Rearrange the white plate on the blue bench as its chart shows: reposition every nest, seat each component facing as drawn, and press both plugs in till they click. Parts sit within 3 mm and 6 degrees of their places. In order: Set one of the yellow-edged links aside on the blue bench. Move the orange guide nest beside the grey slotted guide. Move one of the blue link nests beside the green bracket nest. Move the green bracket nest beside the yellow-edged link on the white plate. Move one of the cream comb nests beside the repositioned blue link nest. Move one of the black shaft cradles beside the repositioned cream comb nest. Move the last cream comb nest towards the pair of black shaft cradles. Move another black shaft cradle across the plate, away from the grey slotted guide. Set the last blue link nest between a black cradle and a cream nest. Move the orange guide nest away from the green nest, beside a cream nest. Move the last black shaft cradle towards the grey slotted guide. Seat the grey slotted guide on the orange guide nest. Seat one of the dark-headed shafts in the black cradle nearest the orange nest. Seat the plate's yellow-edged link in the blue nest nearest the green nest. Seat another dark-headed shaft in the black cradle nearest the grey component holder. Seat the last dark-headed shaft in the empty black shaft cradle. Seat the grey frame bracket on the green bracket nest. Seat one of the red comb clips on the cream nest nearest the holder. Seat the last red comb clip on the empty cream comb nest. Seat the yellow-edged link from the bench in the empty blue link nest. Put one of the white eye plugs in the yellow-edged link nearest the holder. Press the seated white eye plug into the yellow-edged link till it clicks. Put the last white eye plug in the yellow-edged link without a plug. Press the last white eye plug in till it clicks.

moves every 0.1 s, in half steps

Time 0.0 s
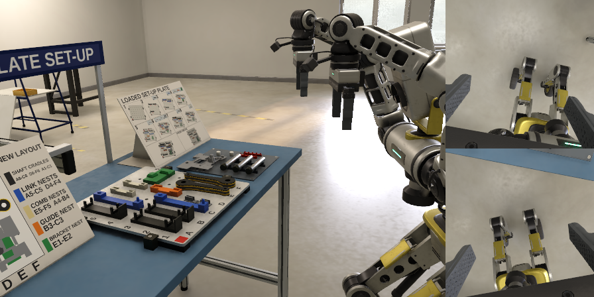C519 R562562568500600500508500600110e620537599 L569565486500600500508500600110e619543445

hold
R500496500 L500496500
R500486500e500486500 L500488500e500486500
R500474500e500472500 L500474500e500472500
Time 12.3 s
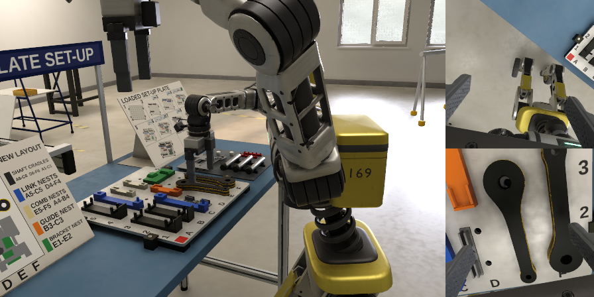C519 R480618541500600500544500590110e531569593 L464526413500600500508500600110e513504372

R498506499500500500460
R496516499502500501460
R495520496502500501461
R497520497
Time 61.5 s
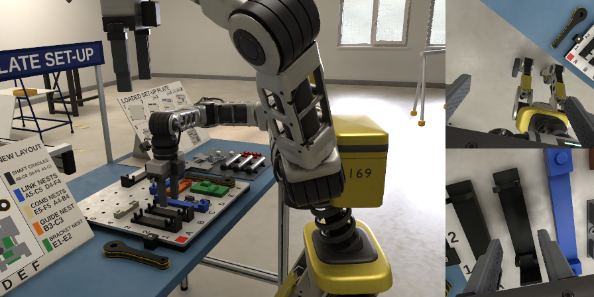C519 R460622500500600500547500588042e486576566 L464526413500600500508500600110e513504372

R499550502
R499536502
R500520500
R500506500500500500478
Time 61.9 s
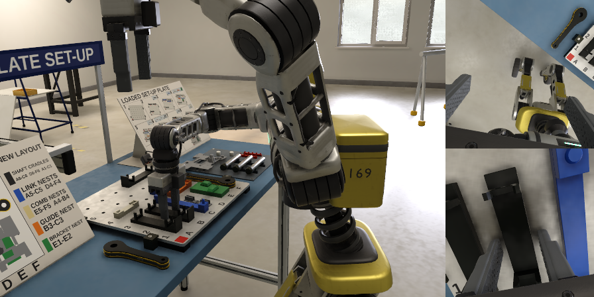C519 R460629500500600500547500588042e487580567 L464526413500600500508500600110e513504372

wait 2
R500500500
hold
R500498500
R500490500
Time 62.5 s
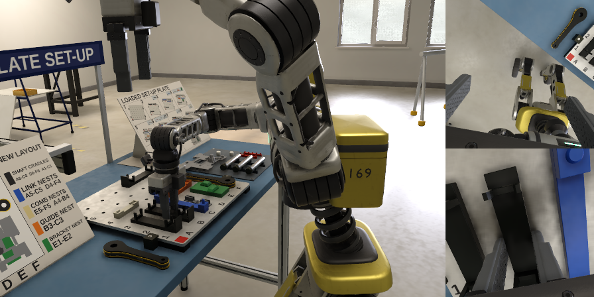C519 R460630500500600500547500588029e487580567 L464526413500600500508500600110e513504372

R500476500
R493460502500504500500
R480448508500514500500
R463456517501530498500
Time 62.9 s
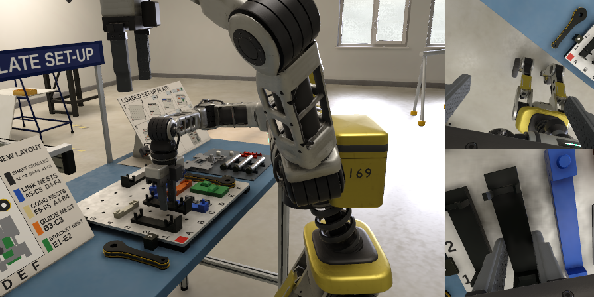C519 R458622501500600500551500586029e486576567 L464526413500600500508500600110e513504372

R442476529500548500500
R427492537500560500500
R422498540500564500500
R421498537500564500500
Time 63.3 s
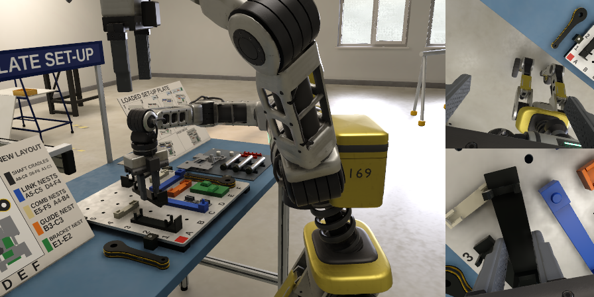C519 R444619508501600500581499559029e485574566 L464526413500600500508500600110e513504372

R421500537499564502500
R422500540501564503500
R422500540501562503500
R420500539501562503500
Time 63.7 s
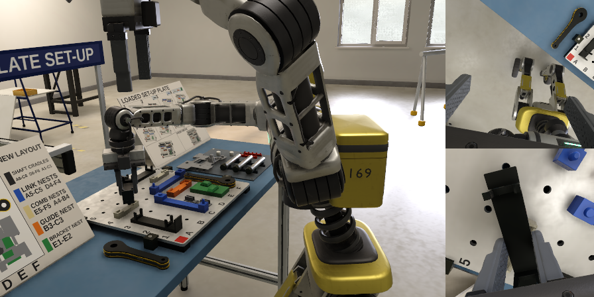C519 R427619516501600500599499515029e482573561 L464526413500600500508500600110e513504372

R420500539499564502500
R422506538499564502500
R425520537501560503500
R438528530502550501500
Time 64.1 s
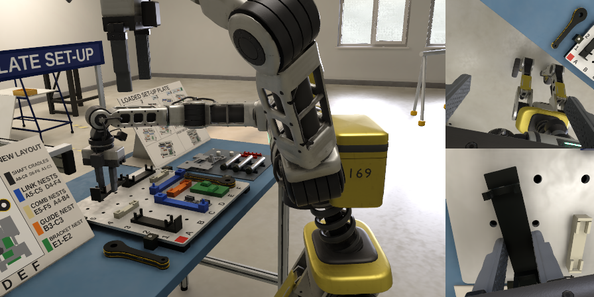C519 R411621524501600499595499469029e477572552 L464526413500600500508500600110e513504372

R455528521502536501500
R474520510501520503500
R490510505
hold
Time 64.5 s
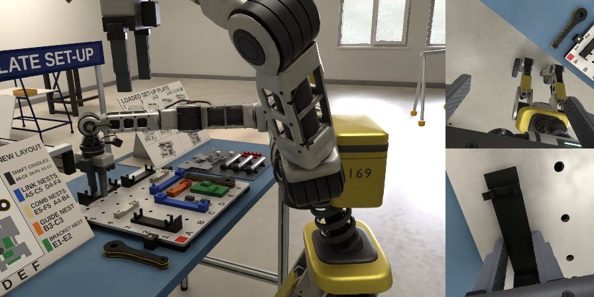C519 R404625527500600500588500453029e474573546 L464526413500600500508500600110e513504372

R500500500
hold
hold
R500500500
hold
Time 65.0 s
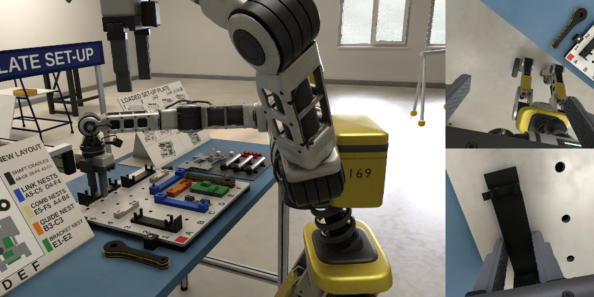C519 R404625527500600500588500453029e474573546 L464526413500600500508500600110e513504372

R500504500
R499508497
R499512497
R501514498
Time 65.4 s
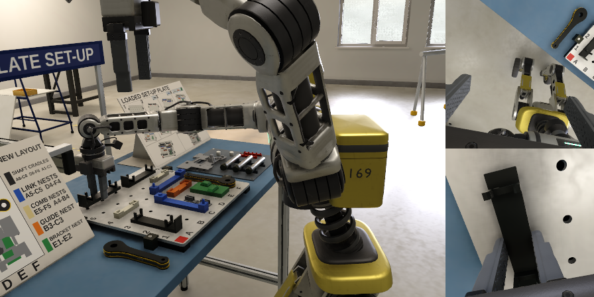C519 R404627527500600500588500453029e474574546 L464526413500600500508500600110e513504372

R500518500
R499518502
R500512500
hold
hold
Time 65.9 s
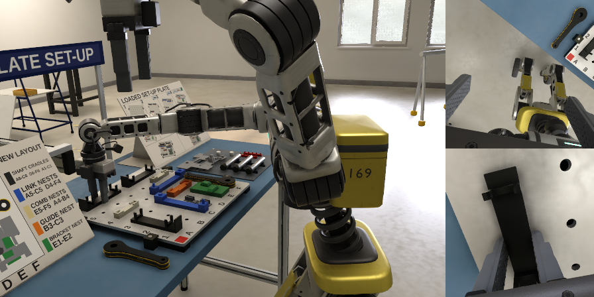C519 R404630527500600500588500453029e474575546 L464526413500600500508500600110e513504372

R500502500500500500510
R500502500500500500509
hold
hold
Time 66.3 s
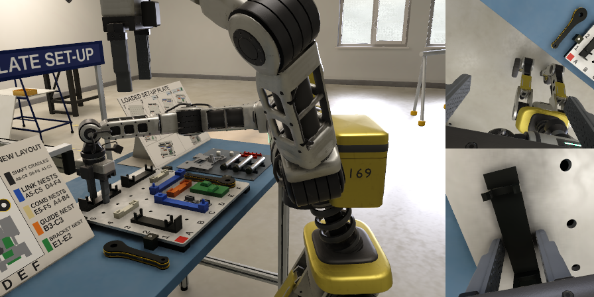C519 R404630527500600500588500453038e474575546 L464526413500600500508500600110e513504372

R500490500
R502476501
R516460497500490500500
R539446490500474500500
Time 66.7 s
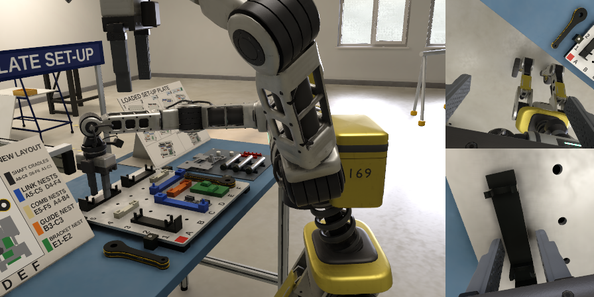C519 R406624526500600500591500458038e474573548 L464526413500600500508500600110e513504372

R566450484500456500500
R589470479500440500500
R603490475499430497500
R609498475499426497500
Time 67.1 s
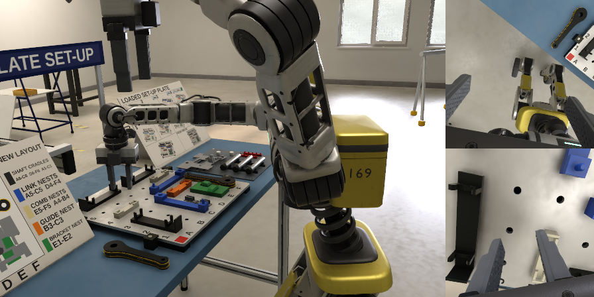C519 R423618523499600500600501495038e482573562 L464526413500600500508500600110e513504372

R610500473499426497500
R608502472501426498500
R608502472501428498500
R610502473499428497500
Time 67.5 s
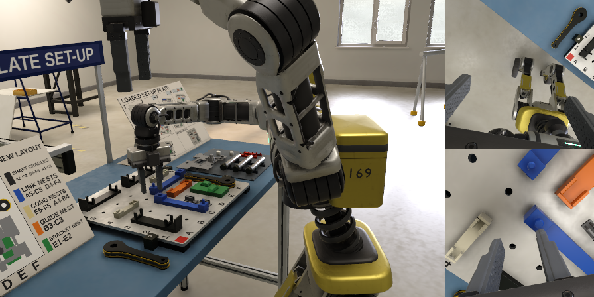C519 R448618516499600500585501552038e491574572 L464526413500600500508500600110e513504372

R607500474499428497500
R603500475501430498500
R585502479501440498500
R559502486501458498500
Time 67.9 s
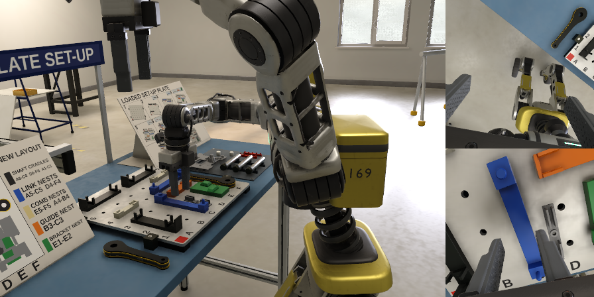C519 R468618512499600500553500585038e497575577 L464526413500600500508500600110e513504372

R535500490499476497500
hold
hold
hold
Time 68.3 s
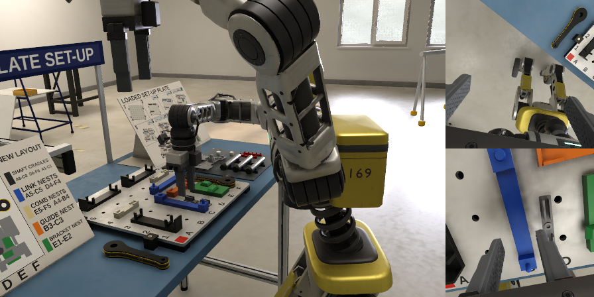C519 R471618511500600500547500588038e497575577 L464526413500600500508500600110e513504372

R500524500
R500548500
R499554502
R500544500
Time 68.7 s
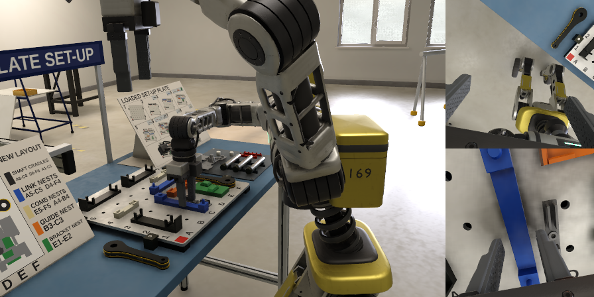C519 R471627511500600500547500588038e498578577 L464526413500600500508500600110e513504372

R500526500
R500512500500500500476
hold
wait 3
R500500500
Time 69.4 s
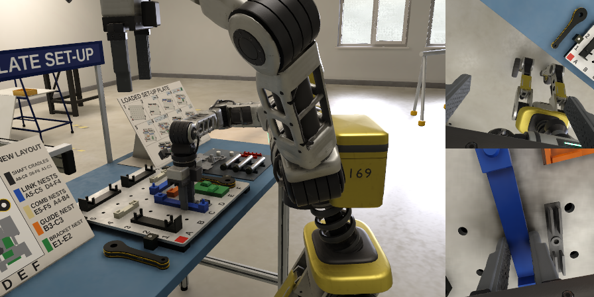C519 R471629511500600500547500588023e499580577 L464526413500600500508500600110e513504372

R500496500e498490499
R500484500
R498468499500502500500
R487454500500510500500
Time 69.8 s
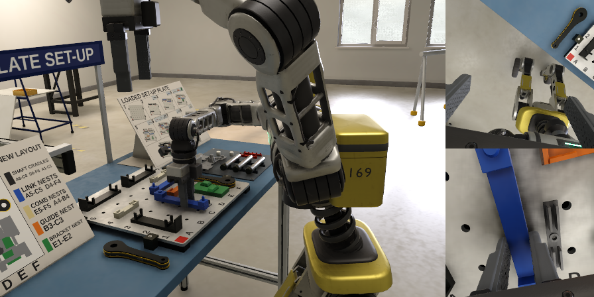C519 R471627511500600500547500588023e498577578 L464526413500600500508500600110e513504372

R472448503500522500500
R452464505500538500500
R433484505500554500500
R424496507502562501500
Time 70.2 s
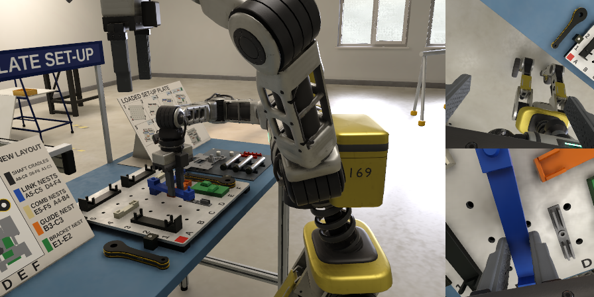C519 R461619512501600500569500572023e495575575 L464526413500600500508500600110e513504372

R422500508502564501500
R422500508499564502500
R420500507499564502500
R420500507501564503500
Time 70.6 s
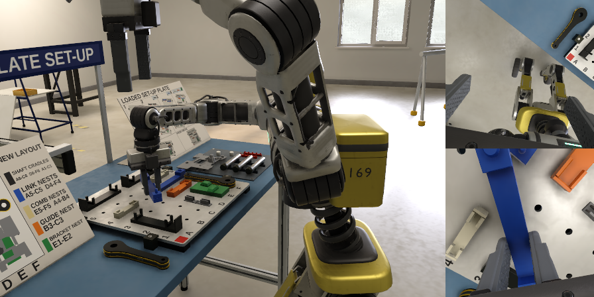C519 R444619514501600500595499532023e489575569 L464526413500600500508500600110e513504372

R422500508502562501500
R422500508499562502500
R422502508499564502500
R424514507501562503500
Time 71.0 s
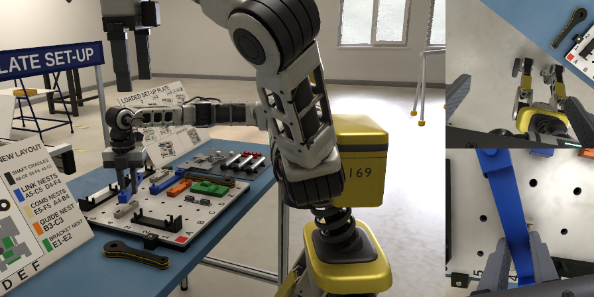C519 R428619515501600500599499486023e482574561 L464526413500600500508500600110e513504372

R429526506501556503500
R446530505501542503500
R465526503499528502500
R485516501500514500500
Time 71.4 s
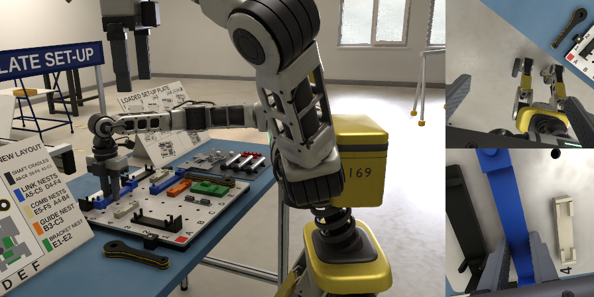C519 R416624516500600500589500455023e477575553 L464526413500600500508500600110e513504372

hold
hold
hold
R500504500
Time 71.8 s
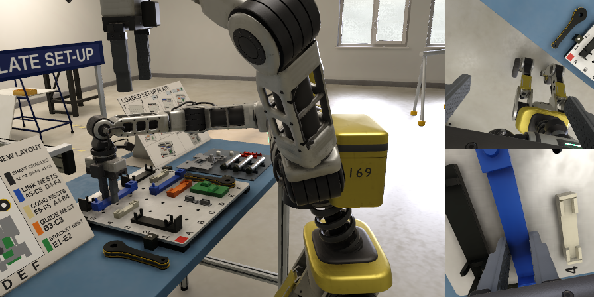C519 R415625516500600500588500453023e477576553 L464526413500600500508500600110e513504372

R500508500
R501512498
R500514500
R500516500
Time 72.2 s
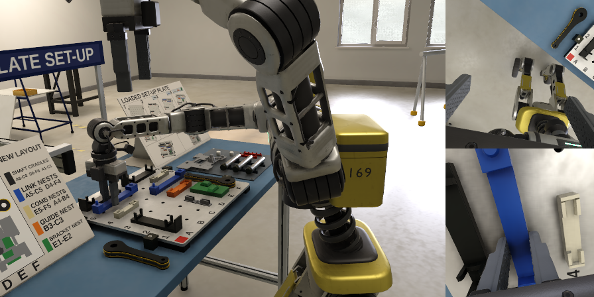C519 R415627516500600500588500453023e477577553 L464526413500600500508500600110e513504372

R500516500
R500512500
hold
hold
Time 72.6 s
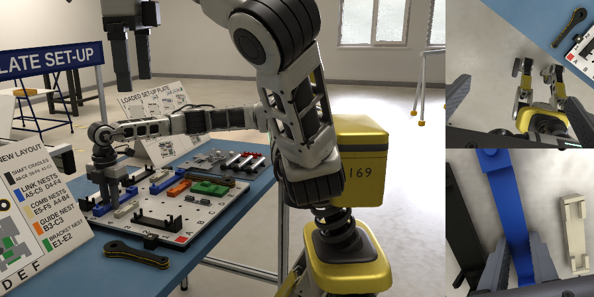C519 R415629516500600500588500453023e477578553 L464526413500600500508500600110e513504372

R500502500500500500500
R500500500
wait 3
R500500500500500500510
R500500500500500500509
hold
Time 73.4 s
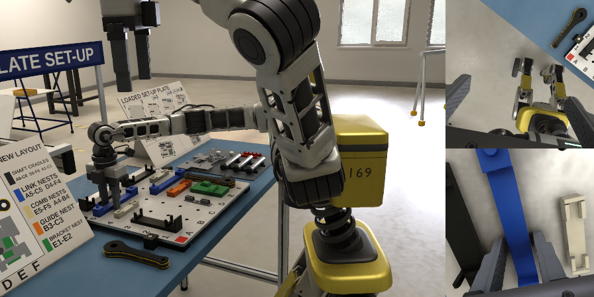C519 R415629516500600500588500453032e477578553 L464526413500600500508500600110e513504372

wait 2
R500488500
R504474501
R520456511
R539444521500500500507
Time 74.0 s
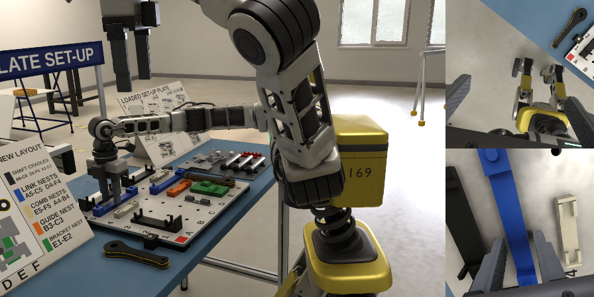C519 R416626516500600500588500453032e478576555 L464526413500600500508500600110e513504372

R563452533
R583476542
R591494549
R591500549
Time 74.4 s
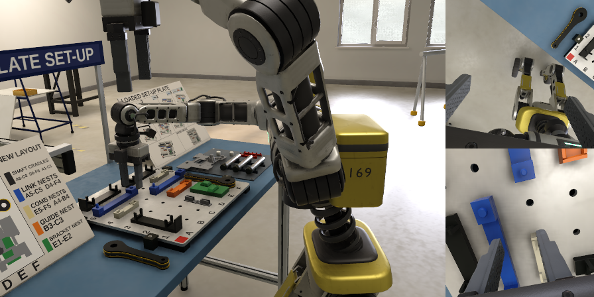C519 R430618524499600500588501453039e489574570 L464526413500600500508500600110e513504372

R592502547
R592502547
R589510548
R584520544
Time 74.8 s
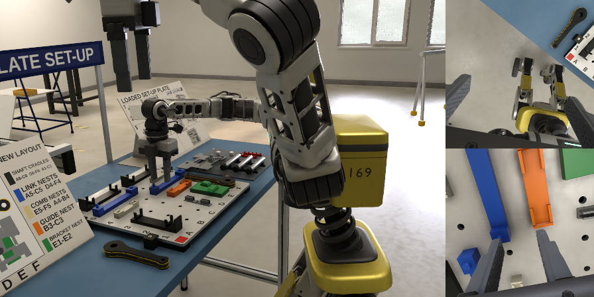C519 R452618536499600500588501453039e506574583 L464526413500600500508500600110e513504372

R567522534
R545520523
R523514512
hold
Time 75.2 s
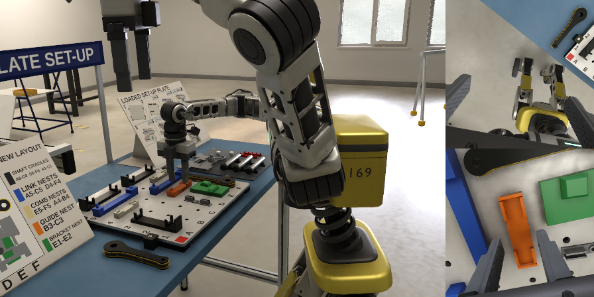C519 R463622541500600500588500453039e517574588 L464526413500600500508500600110e513504372

hold
hold
R500514500
R500528500
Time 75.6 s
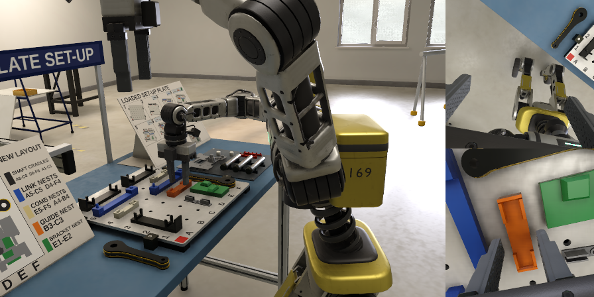C519 R463623541500600500588500453039e517574588 L464526413500600500508500600110e513504372

R500534500500502500500
R498528499
R500518500
hold
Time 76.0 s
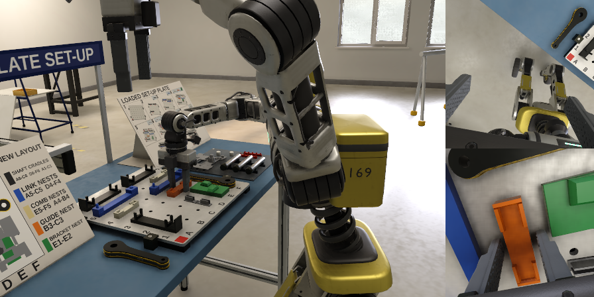C519 R462629541500600500588500452039e517576588 L464526413500600500508500600110e513504372

hold
R499500502500500500478
hold
hold
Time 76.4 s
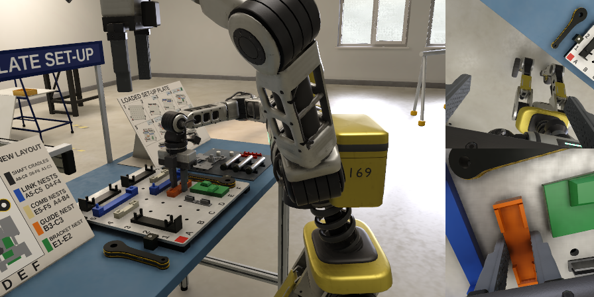C519 R462629541500600500588500452026e517576588 L464526413500600500508500600110e513504372

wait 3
R500496500
R501484498
R497468495
R488456477
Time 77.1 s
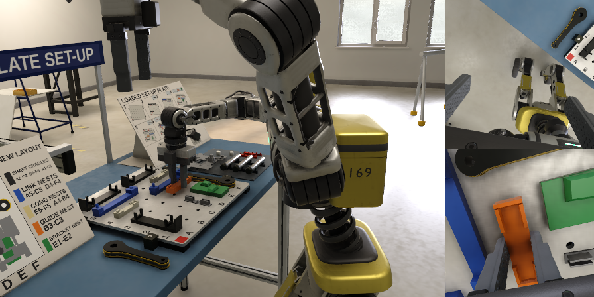C519 R462625540500600500588500452026e517575588 L464526413500600500508500600110e513504372

R476452457
R465466434
R456488421500498500500
R456512416e422512447
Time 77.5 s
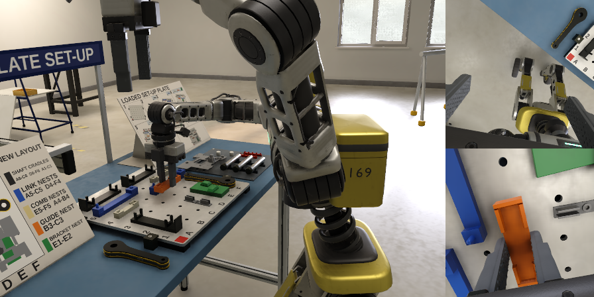C519 R454620526500600500588500453026e503576581 L464526413500600500508500600110e513504372

R458524421e431510446
R469526441
R480524464
R491514482
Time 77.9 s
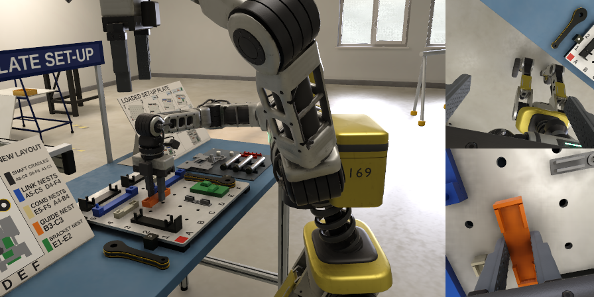C519 R449625515500600500588500453026e492578572 L464526413500600500508500600110e513504372

hold
hold
hold
R500504500
R502510501
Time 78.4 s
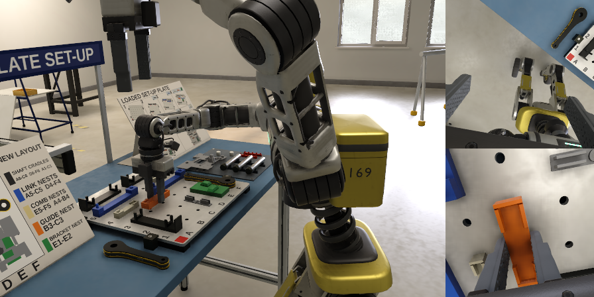C519 R448625514500600500588500453026e492579572 L464526413500600500508500600110e513504372

R502514501
R499514502
R499516502
R500516500
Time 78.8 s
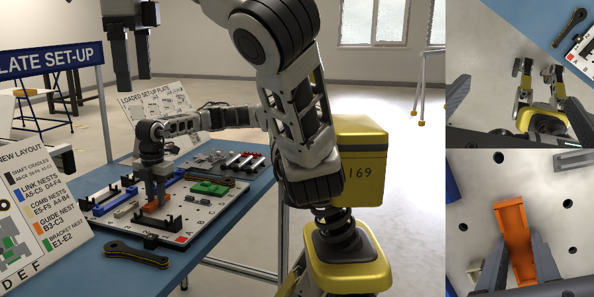C519 R448629515500600500588500453026e492580572 L464526413500600500508500600110e513504372

R500510500
R500504500
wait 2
R500502500500500500510
R500502500500500500509
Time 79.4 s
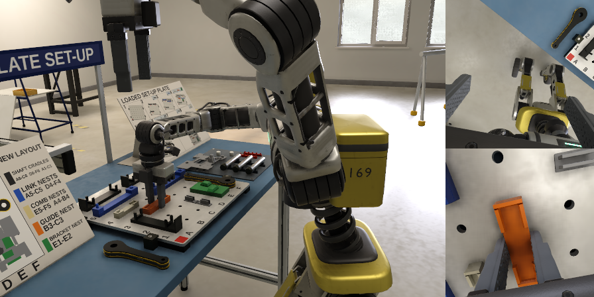C519 R448629515500600500588500453026e492581572 L464526413500600500508500600110e513504372

hold
hold
R501492498
R501478496500496500500
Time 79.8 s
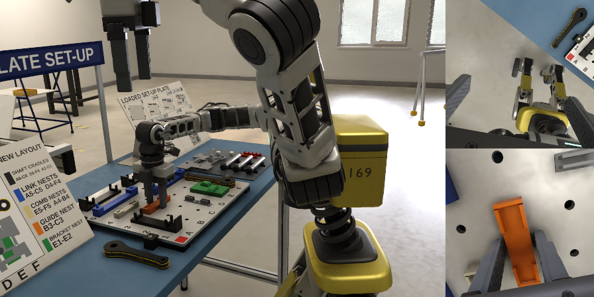C519 R448629514500600500588500453035e492581572 L464526413500600500508500600110e513504372

R501458490500484500500
R503444478500464500500
R504450468500448500500
R507470460500438500500
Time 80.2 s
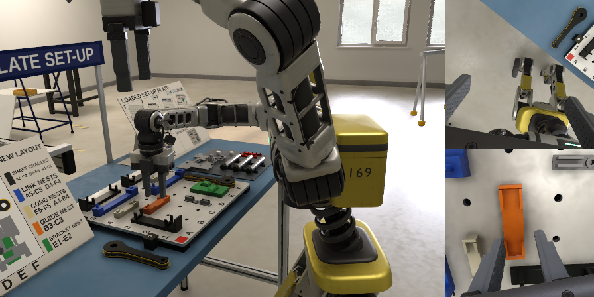C519 R449619510500600500597500475035e489576569 L464526413500600500508500600110e513504372

R507490458500432500507
R507498458500430500500
R505500458500430500500
R505500458500432500500
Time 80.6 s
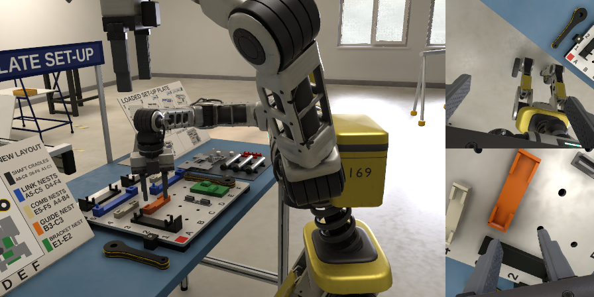C519 R450618501500600500597500526042e484576564 L464526413500600500508500600110e513504372

R507500458500432500500
R508500456500430500500
R505500458500432500500
R505500459500434500500
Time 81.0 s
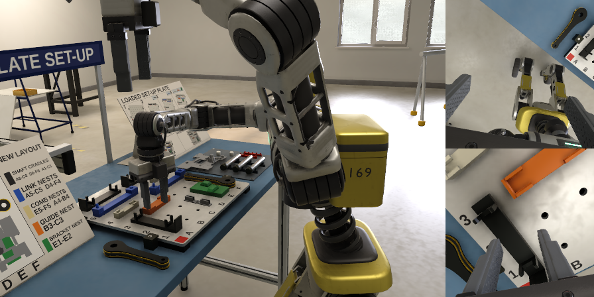C519 R452618493500600500576500565042e480576558 L464526413500600500508500600110e513504372

R505500466500446500500
R504500476500462500500
R502500486500478500500
hold
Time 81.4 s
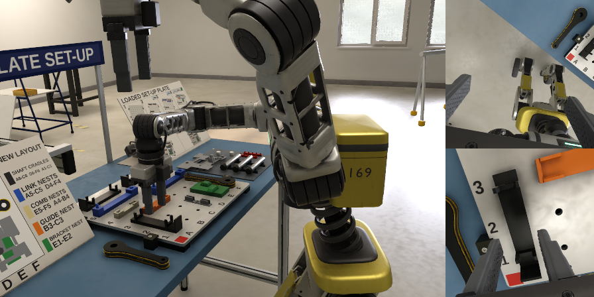C519 R453618487500600500548500588042e477575553 L464526413500600500508500600110e513504372

hold
hold
R499526502
R499550502
